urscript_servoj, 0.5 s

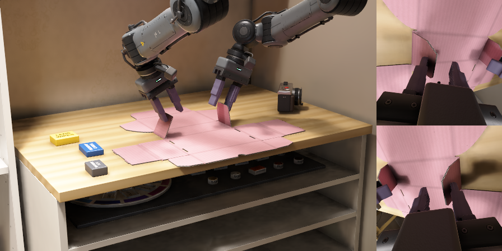R joints 22 -6 8 50 -44 -67 38, 512 -80 67, 1 42 -91, -2 -91 -42, 41. L joints 21 -13 15 53 -26 -74 14, 516 77 67, -1 -42 -91, -2 -91 42, 41. Torso joints 644. Base. Camera -919 840 527, 83 -47 -29, -50 -87 -1
servoj([0.3837, -0.1095, 0.1419, 0.8709, -0.7701, -1.1673, 0.6565]) # right
rq_move(145) # right
servoj([0.3669, -0.2207, 0.2685, 0.9192, -0.4580, -1.2881, 0.2461]) # left
rq_move(145) # left
set_torso([0.644])
set_base([0.000, 0.000, 0.0000])

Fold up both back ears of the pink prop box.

servoj([0.4479, -0.1205, 0.0442, 0.6740, -0.6155, -1.0220, 0.5783]) # right
servoj([0.4355, -0.2094, 0.1924, 0.7010, -0.3812, -1.1251, 0.2357]) # left
